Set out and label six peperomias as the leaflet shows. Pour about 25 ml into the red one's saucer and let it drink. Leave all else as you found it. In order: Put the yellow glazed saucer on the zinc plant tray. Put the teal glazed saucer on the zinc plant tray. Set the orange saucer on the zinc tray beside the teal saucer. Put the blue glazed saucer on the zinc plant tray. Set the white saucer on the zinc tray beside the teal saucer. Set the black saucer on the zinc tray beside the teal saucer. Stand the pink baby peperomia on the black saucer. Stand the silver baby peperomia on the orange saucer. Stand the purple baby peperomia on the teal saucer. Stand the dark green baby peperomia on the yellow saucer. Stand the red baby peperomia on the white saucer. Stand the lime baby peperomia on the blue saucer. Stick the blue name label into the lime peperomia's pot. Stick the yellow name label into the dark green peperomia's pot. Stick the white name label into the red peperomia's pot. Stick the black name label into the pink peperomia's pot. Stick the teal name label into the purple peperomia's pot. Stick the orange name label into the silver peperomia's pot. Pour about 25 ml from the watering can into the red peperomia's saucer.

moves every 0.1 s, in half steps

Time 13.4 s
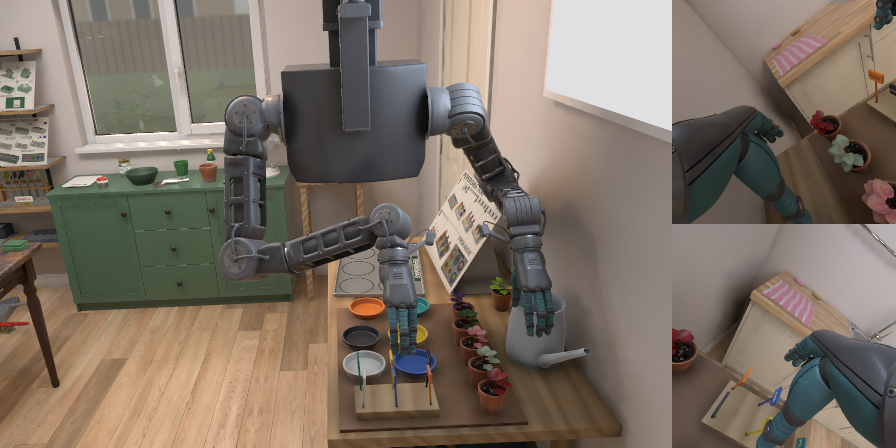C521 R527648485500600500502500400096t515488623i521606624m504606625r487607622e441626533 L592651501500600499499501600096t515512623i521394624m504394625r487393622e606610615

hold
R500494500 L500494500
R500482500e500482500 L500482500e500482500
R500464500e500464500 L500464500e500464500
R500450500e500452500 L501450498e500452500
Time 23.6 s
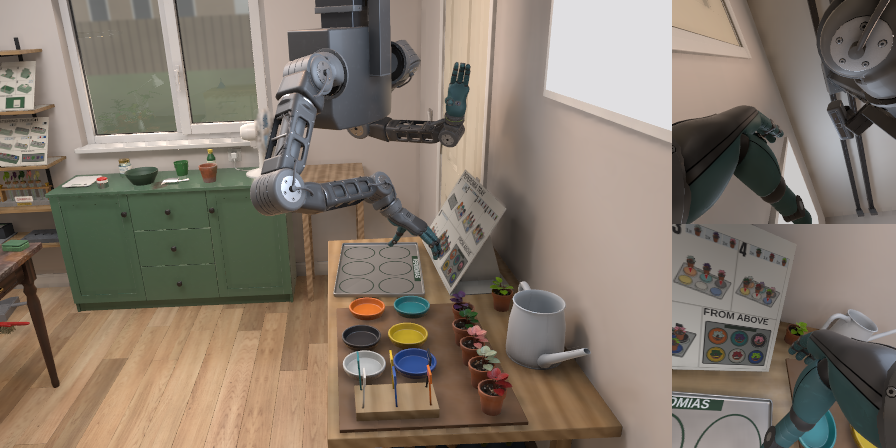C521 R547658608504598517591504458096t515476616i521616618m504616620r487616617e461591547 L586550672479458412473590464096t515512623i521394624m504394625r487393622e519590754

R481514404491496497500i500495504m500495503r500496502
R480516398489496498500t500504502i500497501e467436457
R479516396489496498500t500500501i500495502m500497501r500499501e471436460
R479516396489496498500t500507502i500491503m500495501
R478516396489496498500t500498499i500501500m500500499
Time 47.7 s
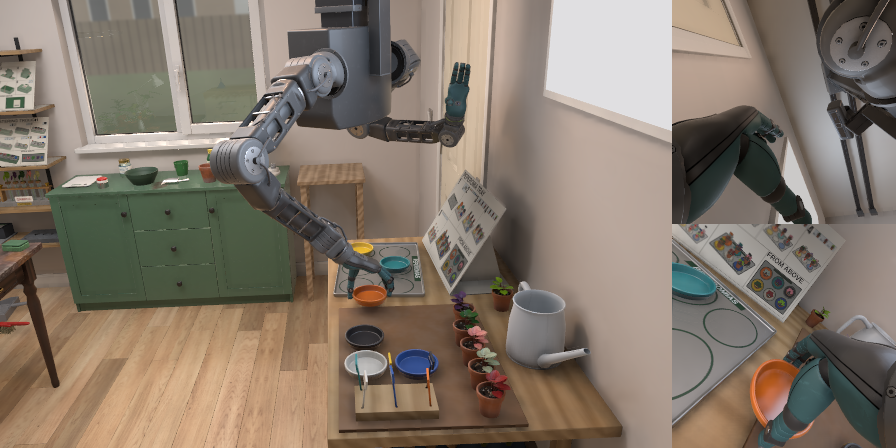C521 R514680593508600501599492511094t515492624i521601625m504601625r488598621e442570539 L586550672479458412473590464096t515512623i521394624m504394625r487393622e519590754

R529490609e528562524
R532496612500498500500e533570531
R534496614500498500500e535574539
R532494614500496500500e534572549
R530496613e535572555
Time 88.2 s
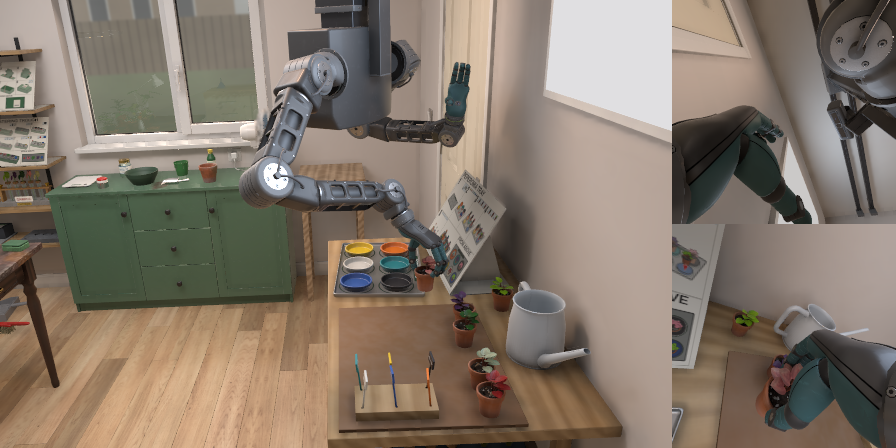C521 R550658581501600500587499450050t516513625i521577625m504579625r488574622e455584542 L586550672479458412473590464096t515512623i521394624m504394625r487393622e519590754

R463524613e504552548
R463524613500502502500e504554554
R463526613500504502500e502556562
R465526611e502552566
R467524609500502500500e501548569
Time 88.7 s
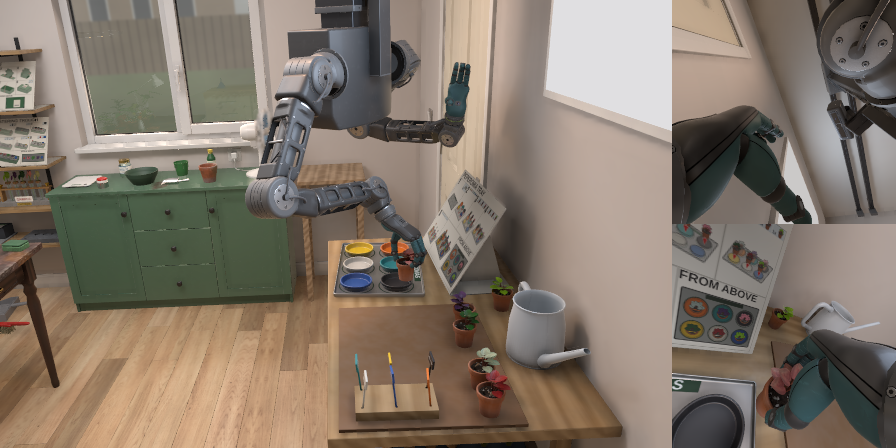C521 R541664609500600500586500448050t516513625i521577625m504579625r488574622e456597556 L585550672479458412473590464096t515512623i521394624m504394625r487393622e519590754

R468522602500502500500e500540567
R474516579e500530553
R482512553e502520536
R492506526
hold
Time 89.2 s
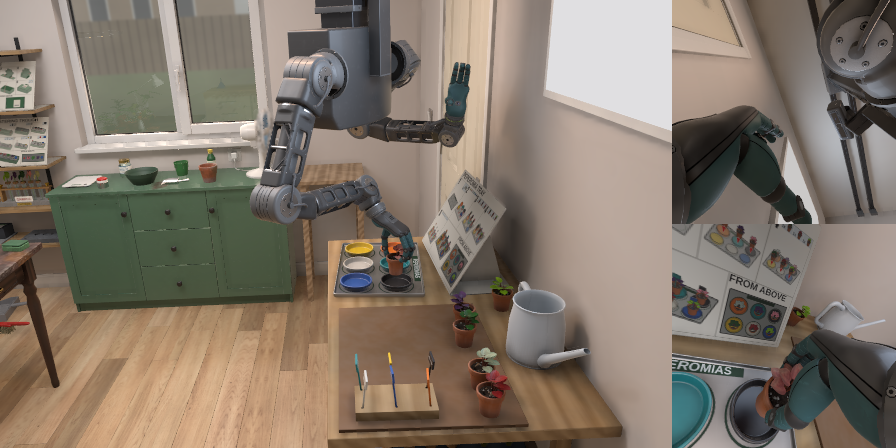C521 R536667624500600499585499448050t516513625i521577625m504579625r488574622e456604568 L585550672479458412473590464096t515512623i521394624m504394625r487393622e519590754

hold
hold
hold
R502514500
R502528500
R502538500
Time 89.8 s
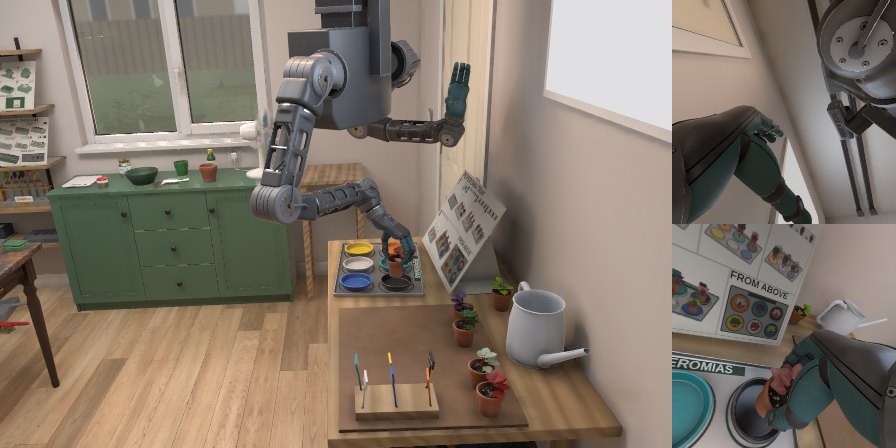C521 R537670624500600500585500448050t516513625i521577625m504579625r488574622e457604569 L586550672479458412473590464096t515512623i521394624m504394625r487393622e519590754

R502538500
R502532500i500497500r500498499
R500522500t500511499i500498500m500493499
R500512500t500504500i500499500m500497500r500499500
R500504500500502500500t500499500i500501500m500501500r500501500
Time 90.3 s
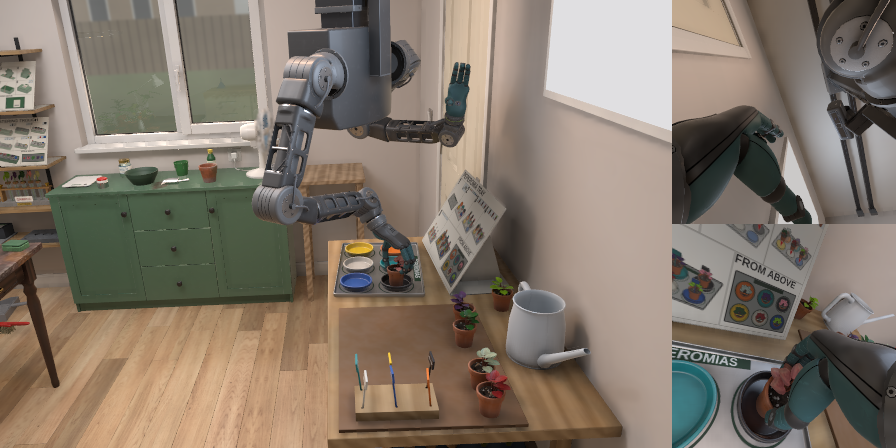C521 R537677624500600500585500448051t516513625i521578625m504579626r488574621e457605570 L585550672479458412473590464096t515512623i521394624m504394625r487393622e519590754

Rt500497500i500503500m500503500r500504500
Rt500495500i500506500m500505500r500506500
Rt500484499i500517500m500517499r500522500
Rt500487499m500515499r500518500
Rt500491500m500510500r500515500
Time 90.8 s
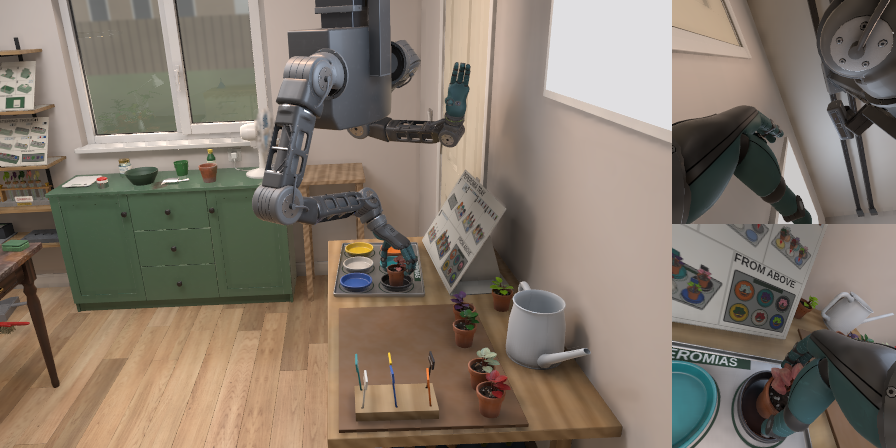C521 R537677624500600500585500447079t515499624i521592625m504594625r488592622e457605571 L586550672479458412473590464096t515512623i521394624m504394625r487393622e519590754

Ri500503500
Rr500502500
Rt500501500
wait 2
R500476500
R500446500e498492486
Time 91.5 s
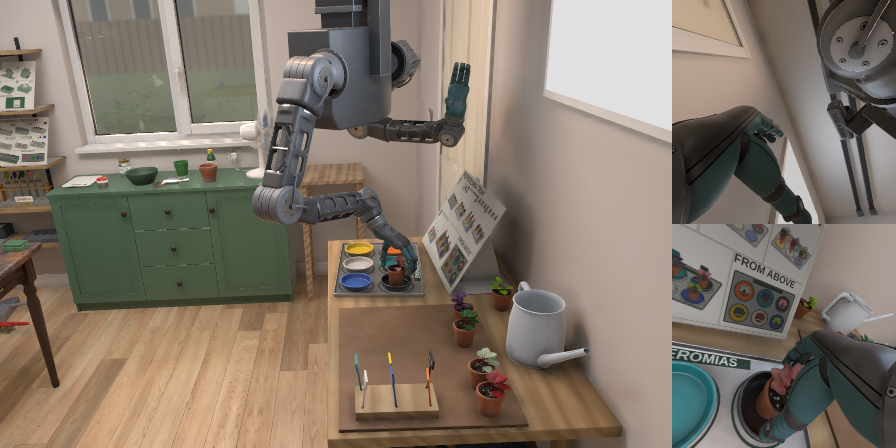C521 R537676624500600500585500447083t516498624i521596625m504596626r487596622e457605570 L586550672479458412473590464096t515512623i521394624m504394625r487393622e519590754

R500408500e495490483
R503390495e497490482
R521408478506500509500
R541442455511500519500t499499500i500501500m500501500r500501500
R557464440516496524500
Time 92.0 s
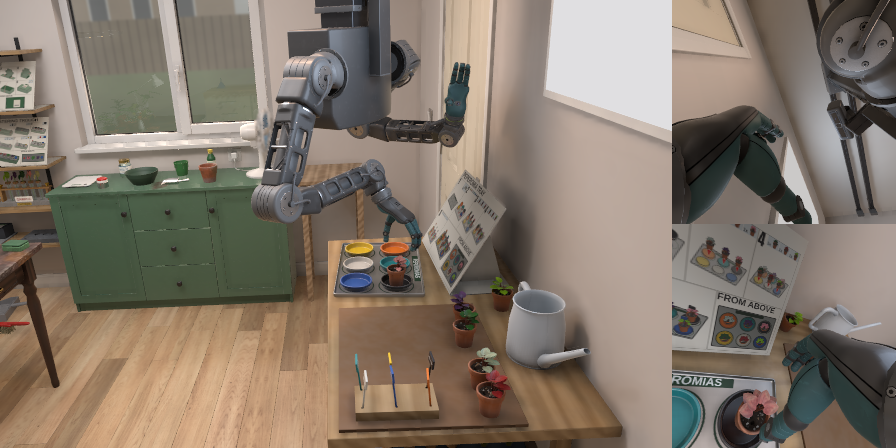C521 R541655620494600503585507447083t515498624i521596625m504596626r487597622e459603565 L585550672479458412473590464096t515512623i521394624m504394625r487393622e519590754

R559468436520492523500i500501500
R561460436523488519500
R563452437526486512500e540472445
R565440437527482506500
R565432435526478500500
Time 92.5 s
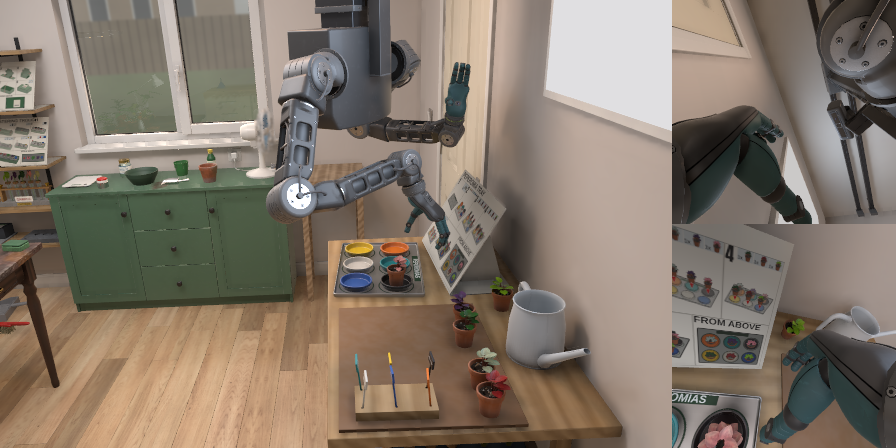C521 R556644605479595521587528460085t515497624i521597625m504597626r487597622e468598553 L586550672479458412473590464096t515512623i521394624m504394625r487393622e518590754

R566422431527474492500
R565418425526474484500
R564416417521476478500
R561418413516476473500
R556424408509478470500
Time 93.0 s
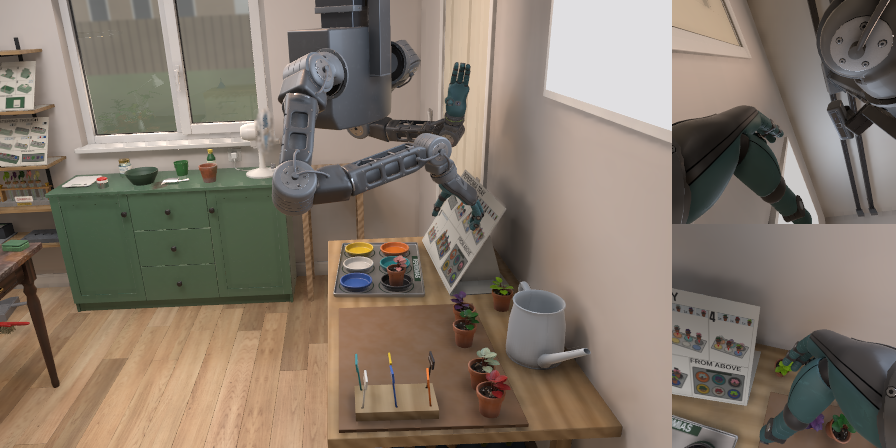C521 R572624585486592535597520486085t515497624i521597625m504597626r487597622e471586540 L586550672479458412473590464096t515512623i521394624m504394625r487393622e519590754

R551430401505482467500
R546442392499484468500
R538452385495488466500
R531468378489492469500
R522484373484494474500
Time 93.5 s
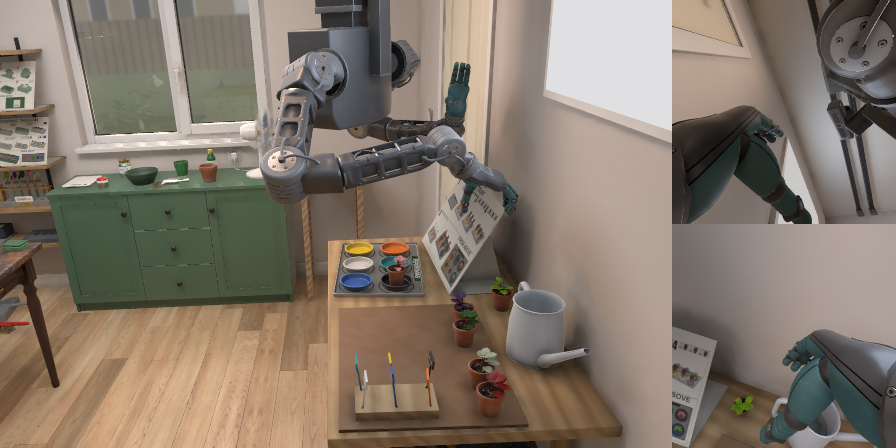C521 R584610557507594533600492499085t515497624i521597625m504597626r487597622e467577534 L585550672479458412473590464096t515512623i521394624m504394625r487393622e519590754

R512502373480496479500
R502520372479498483500
R491544378478500491500
R482560387480500499500
R475578403481500507500
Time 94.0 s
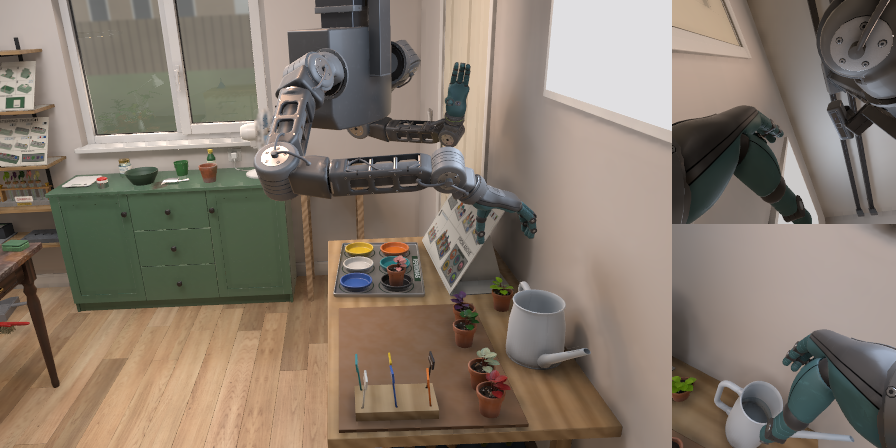C521 R585617525518597517598481504085t515497624i521597625m504597626r487597622e465575533 L586550672479458412473590464096t515512623i521394624m504394625r487393622e519590754

R468590412482502513500
R462594415482504517500
R460582415480506517500
R467560432484506515500
R477540455487504510500
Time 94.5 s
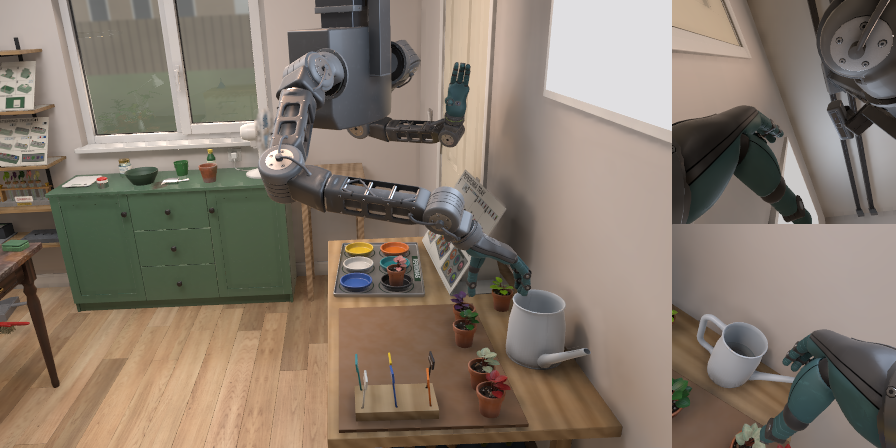C521 R575637503505600502600495503085t515497624i521597625m504597626r487597622e467577534 L585550672479458412473590464096t515512623i521394624m504394625r487393622e519590754

R486530478
R488534490498498502500
R487550496501494504500
R485562494501492504500
R485568494500492502500
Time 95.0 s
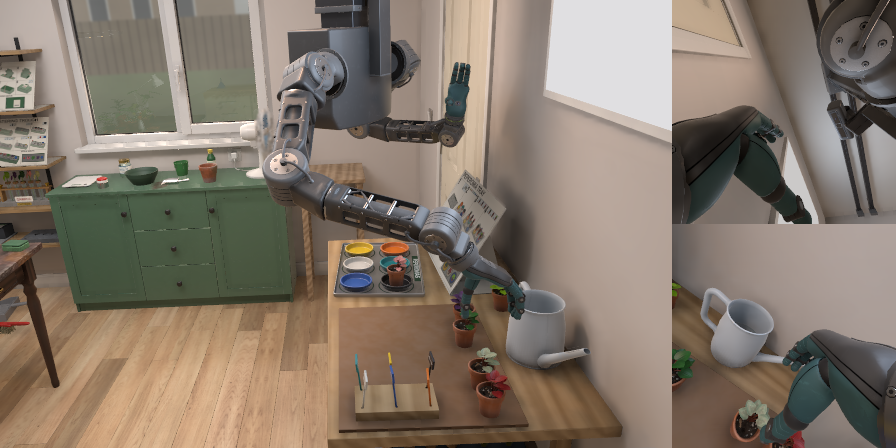C521 R571648500502600500600498506085t515497624i521597625m504597626r487597622e469580535 L586550672479458412473590464096t515512623i521394624m504394625r487393622e519590754

R485566494500494502500
R487552496498494502500
R491534497
R496518499
R498506498
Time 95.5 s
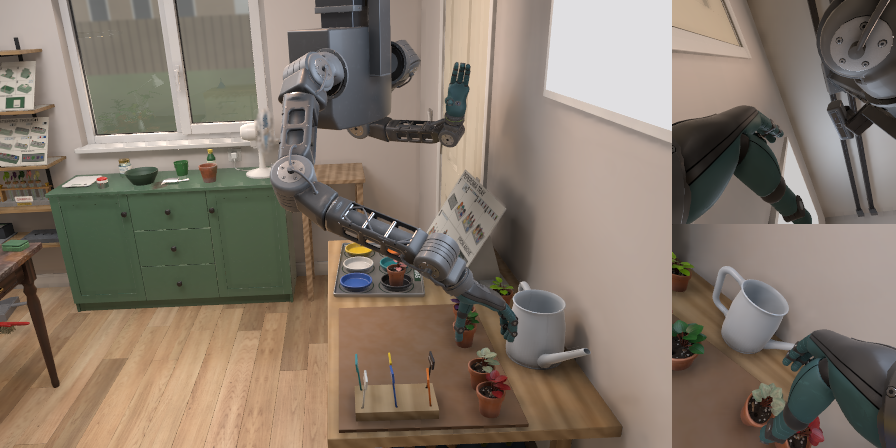C521 R569660499500600500600500510085t515497624i521597625m504597626r487597622e472584538 L585550672479458412473590464096t515512623i521394624m504394625r487393622e519590754

hold
hold
hold
R500520500
R500544500
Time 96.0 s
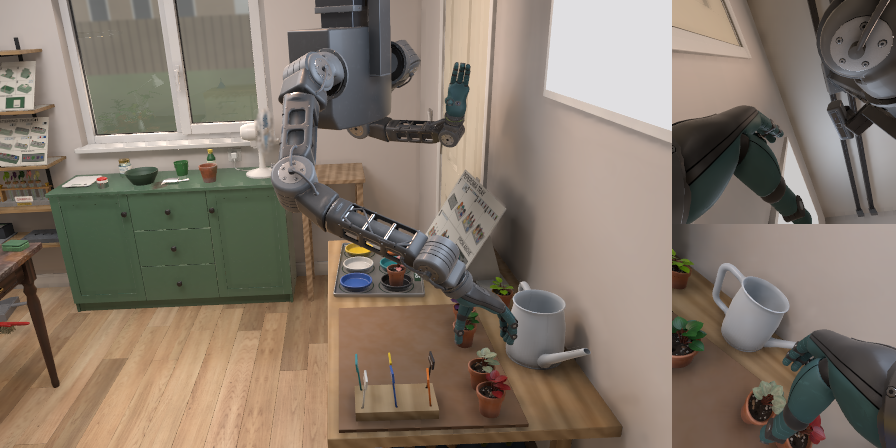C521 R568662498500600499600500510085t515497624i521597625m504597626r487597622e472584538 L585550672479458412473590464096t515512623i521394624m504394625r487393622e519590754

R501566504
R500572502
R500564500
R500550500500500500500
R500528500
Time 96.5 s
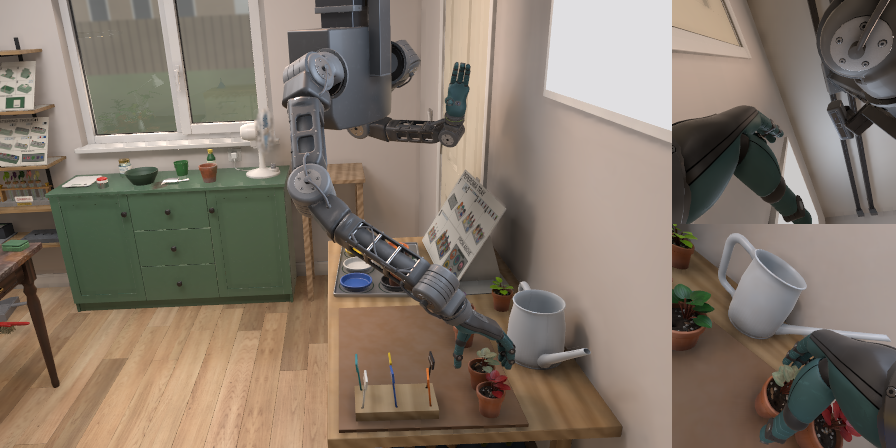C521 R569677499501600500600499510085t515497624i521597625m504597626r487597622e481590543 L586550672479458412473590464096t515512623i521394624m504394625r487393622e519590754

hold
hold
Rt500506500i500494500m500495500r500495500
Rt500512500i500488500m500489500r500489500
Ri500488500m500489500r500489500
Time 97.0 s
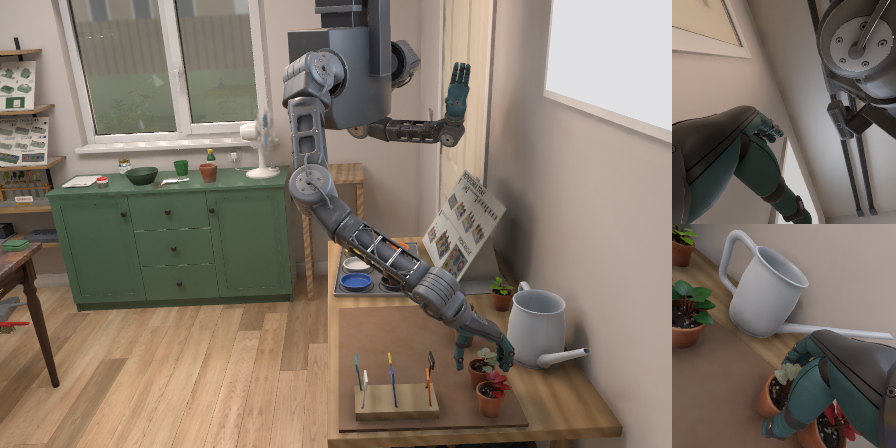C521 R568678499501600500600500510069t515505625i521588625m504590626r487590622e482590543 L586550672479458412473590464096t515512623i521394624m504394625r487393622e519590754

Rt500511500i500488500m500488500r500489500
Rt500511500i500488500m500488500r500489500
Rt500510500i500490500m500488500r500488500
Rt500499500i500495500m500501500r500495500
Rt500503500i500499500m500500499r500496500
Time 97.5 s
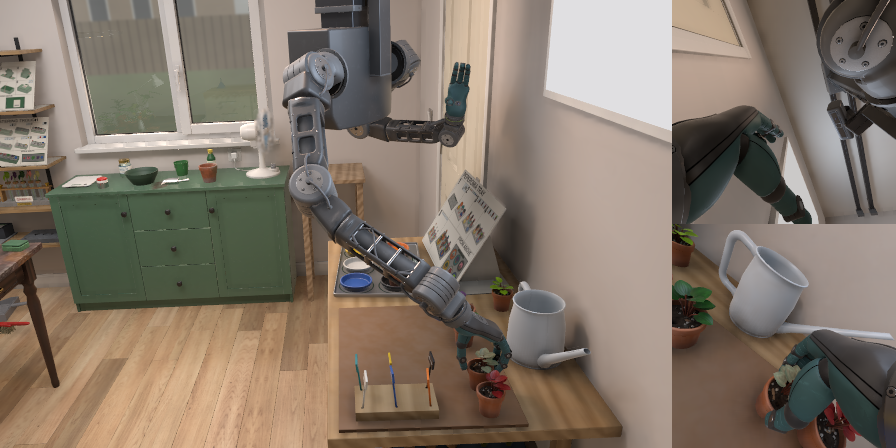C521 R569678499501600500600500510053t515511625i521577626m504580626r487576622e482590543 L586550672479458412473590464096t515512623i521394624m504394625r487393622e519590754

Rt501509499i500498499m500499498
Rt501515498i500495499m500496499
Rt501513498
Rt500513498i499492499m500493499r500497499
Ri499491499
hold
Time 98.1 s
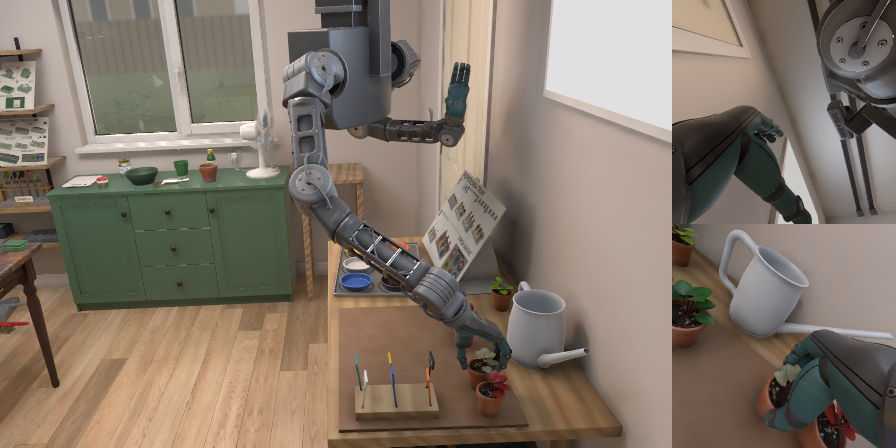C521 R568678499500600500600500510050t515513624i521577625m503580625r487574622e482590543 L585550672479458412473590464096t515512623i521394624m504394625r487393622e519590754

Rt500513499i500492499m501494499
hold
hold
R500498498
hold
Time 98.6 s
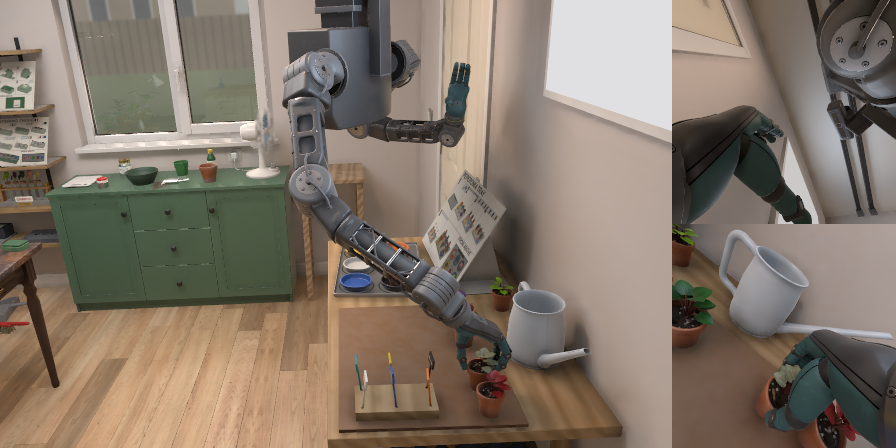C521 R568678499500600500600500510050t515513624i521577625m504579625r487573621e482590543 L585550672479458412473590464096t515512623i521394624m504394625r487393622e519590754

hold
R502478500e488488488
R501456506
R494436529
R490432562
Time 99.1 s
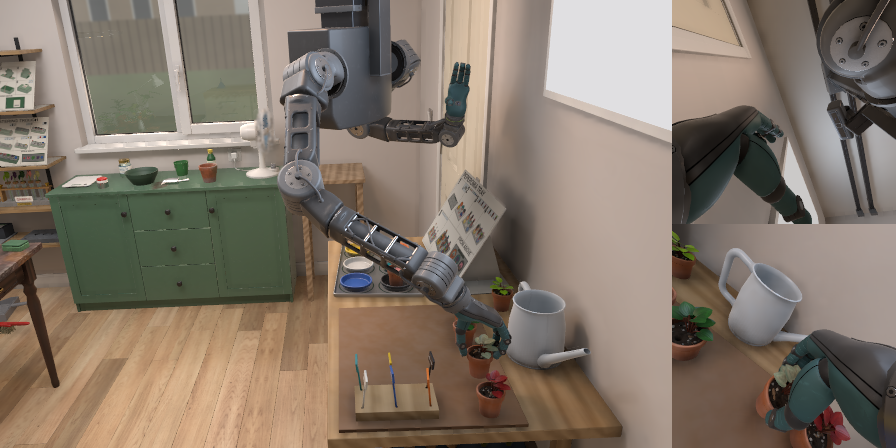C521 R568669503500600499600500510050t515513624i521577625m504579625r487573621e475587540 L586550672479458412473590464096t515512623i521394624m504394625r487393622e519590754

R486434589
R487436599
R486438605
R486440605
R485452610
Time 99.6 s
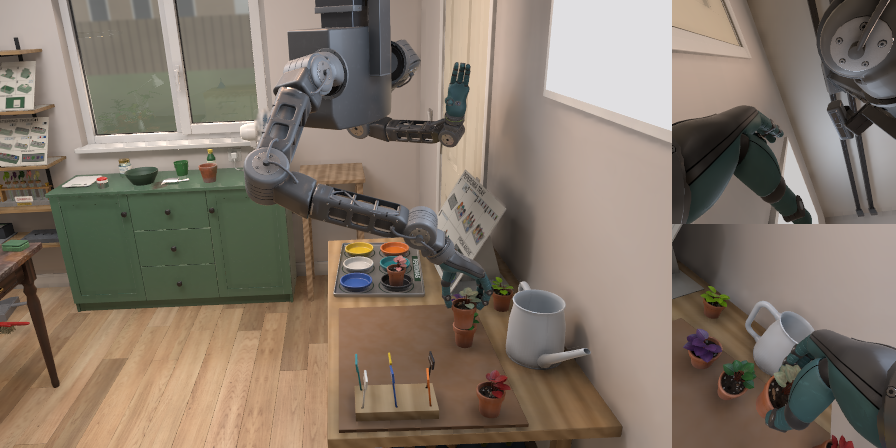C521 R564653528500600499600500509050t515513624i521577625m504579625r487573621e457579538 L585550672479458412473590464096t515512623i521394624m504394625r487393622e519590754

R486468614
R484486618502502502500
R484496618
R485500620
R483500620
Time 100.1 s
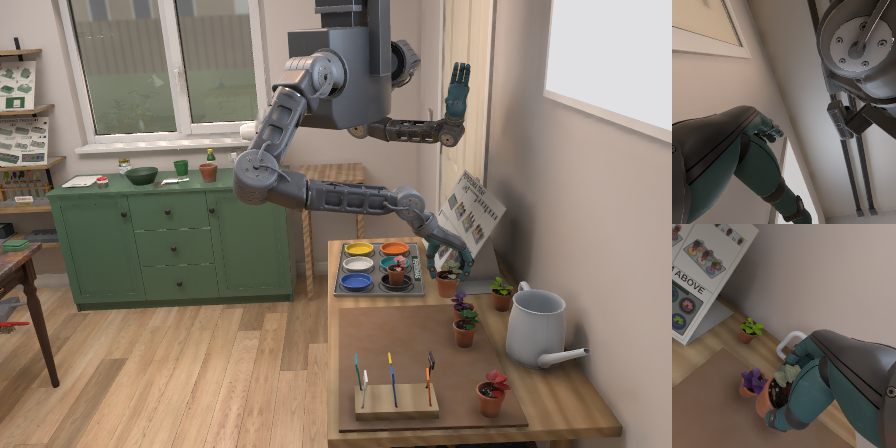C521 R560650558500600500600500508050t515513624i521577625m504579625r487573621e449580542 L585550672479458412473590464096t515512623i521394624m504394625r487393622e519590754

R483500620
R482502618
R484502618
R482500618
R482500618500502500500
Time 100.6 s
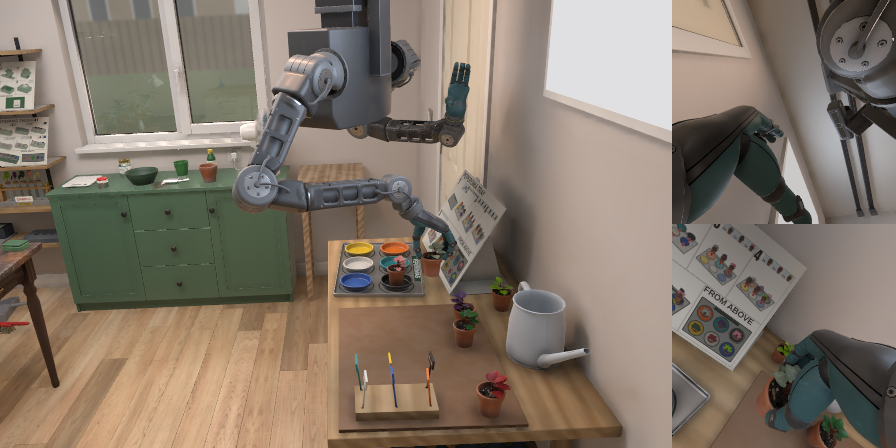C521 R556650588500600500600500508050t515513624i521577625m504579625r487573621e446591554 L585550672479458412473590464096t515512623i521394624m504394625r487393622e519590754

R482500618
R485502620
R485502620
R482504618
R482506618
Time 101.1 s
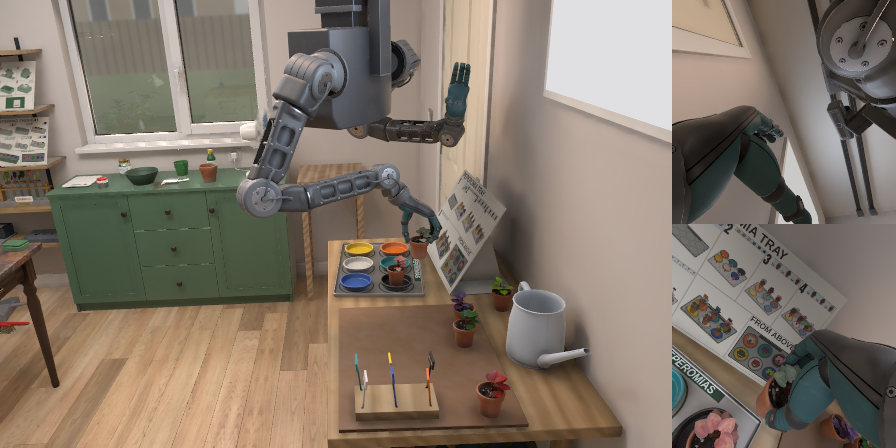C521 R551651618500600500600500507050t515513624i521577625m504579625r487573621e445602574 L585550672479458412473590464096t515512623i521394624m504394625r487393622e519590754

R482512618500502500500
R482518618
R482526616
R484530614e504512576
R484532614e506508574
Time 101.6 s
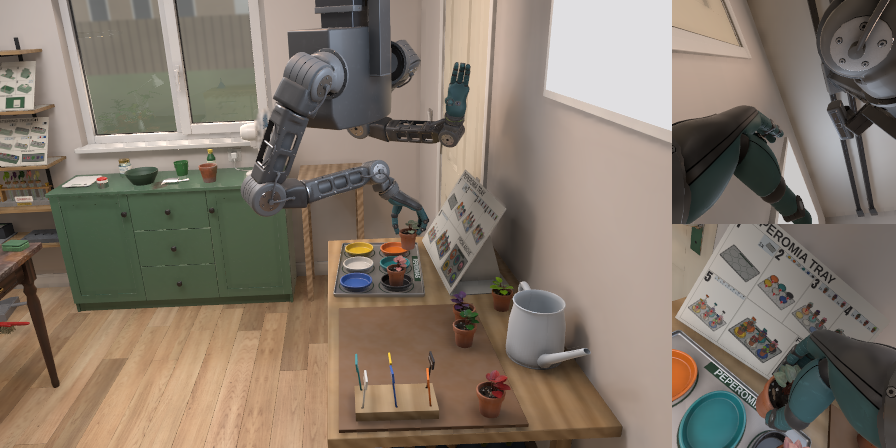C521 R547657648500600499600500506050t515513624i521577625m504579625r487573621e445607597 L585550672479458412473590464096t515512623i521394624m504394625r487393622e519590754

R484532614502500500500e508504576
R482532614e508500578
R483532612e512498575
R483532610500502500500e516496572
R486528601e519494566
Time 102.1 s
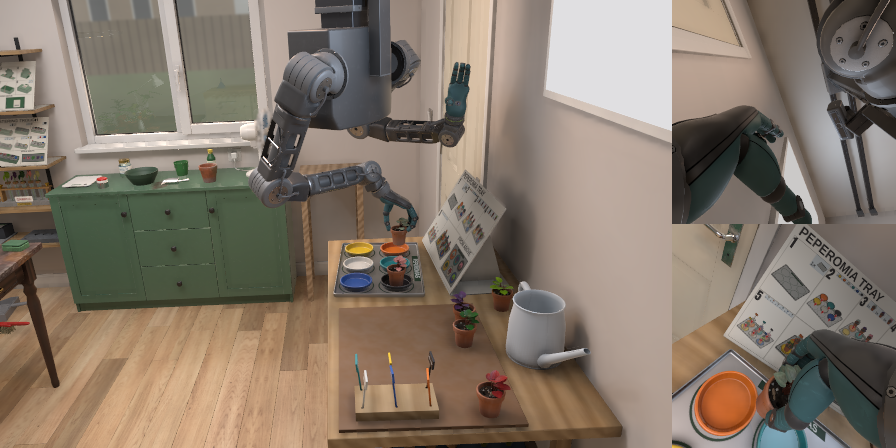C521 R543665676500600500600500505050t515513624i521577625m504579625r487573621e447607616 L585550672479458412473589464096t515512623i521394624m504394625r487393622e519590754

R488522581
R492514554
R496508525
R497502509
hold
hold
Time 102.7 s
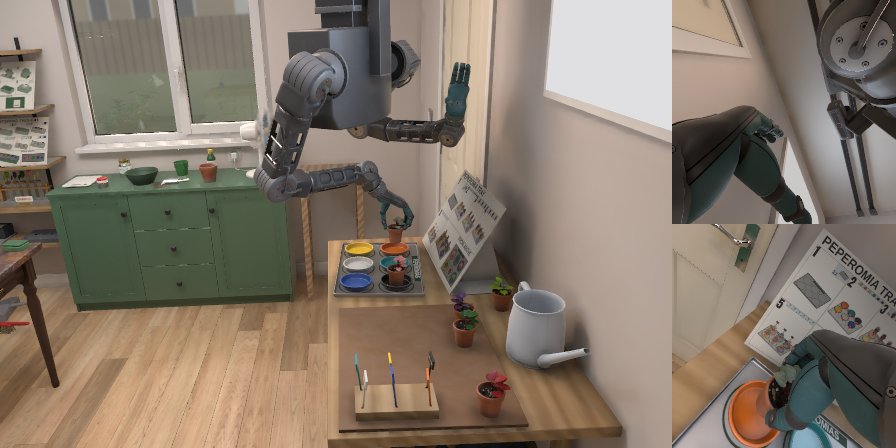C521 R542667686501600500600499505050t515513624i521577625m504579625r487573621e450606624 L586550672479458412473590464096t515512623i521394624m504394625r487393622e519590754

R498512500
R496526501
R496538501
R500540500
R500534500
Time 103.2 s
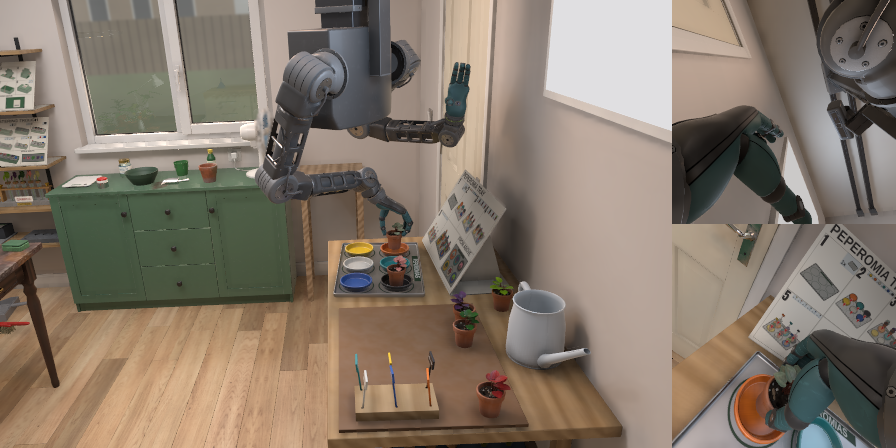C521 R541674686500600500600500505050t515513624i521577625m504579625r487573621e451607623 L585550672479458412473590464096t515512623i521394624m504394625r487393622e519590754

R502522500t500511499i499495500m500496500r501500500
R500510500t500504500i500498500m500499500r501500500
Rt500499500i500501500m500501500r500501500
Rt500497500i500503500m500503500r499503500
Rt500495500i500505500m500505500r499505500
